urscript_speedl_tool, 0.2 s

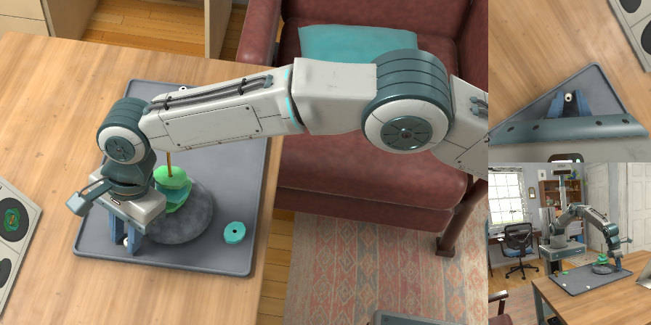R -148 845 502, -11 98 -15, -82 0 58, 23. Camera 1747, 3 79 61, 100 -4 0

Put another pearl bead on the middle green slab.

speedl(in_tool([0.001, 0.000, 0.005, 0.00, 0.00, 0.00]), a=5)
rq_move(201)
